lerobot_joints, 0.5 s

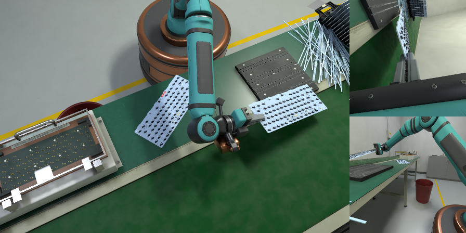R joints -20 36 74 72 101 -26, 793 491 893, -59 78 -21, -15 15 98, 3. Camera 1344 334 1780, -46 -12 -88, -31 95 3
{"j1.pos": -20.2, "j2.pos": 36.0, "j3.pos": 74.4, "j4.pos": 72.3, "j5.pos": 101.0, "j6.pos": -25.6, "grip.pos": 2}

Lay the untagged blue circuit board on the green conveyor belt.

{"j1.pos": -21.1, "j2.pos": 46.5, "j3.pos": 59.2, "j4.pos": 74.1, "j5.pos": 101.1, "j6.pos": -20.9, "grip.pos": 0}
